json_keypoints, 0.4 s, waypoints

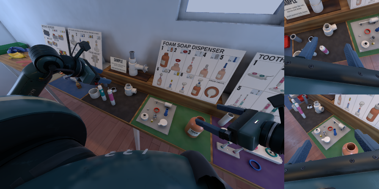R 384 -95 264, 50 71 -50, 83 -55 5, 110. L 370 376 295, 74 -6 -67, -33 -90 -29, 68. Base. Camera 103 37 548, 64 32 -69, 45 -89 0
{"right": {"points": [324.0, -180.7, 324.1, 329.6, -59.7, 261.2, 438.0, -131.1, 267.8]}, "left": {"points": [280.9, 383.1, 375.3, 354.9, 336.3, 282.2, 384.4, 415.4, 307.5]}, "base": [0.0, 0.0, 0.000]}

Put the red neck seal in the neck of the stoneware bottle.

{"right": {"points": [310.6, -203.1, 179.5, 363.0, -84.5, 137.2, 440.8, -188.6, 141.3]}, "left": {"points": [343.7, 293.7, 274.7, 407.9, 235.4, 183.4, 441.1, 302.8, 195.5]}}
